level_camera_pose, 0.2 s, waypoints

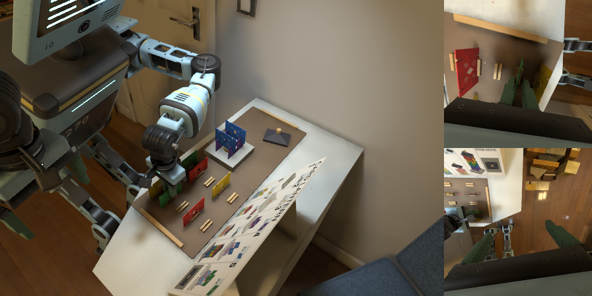R -273 416 265, 0 100 0, -43 0 -90, 110. L -140 700 497, 0 100 0, -77 0 64, 17. Base. Camera 757, 2 72 69, 100 -3 0
R432604316500600500457500410110 L465675374500600500423500564017 B500500500

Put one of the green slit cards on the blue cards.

L465675374500600500423500564000
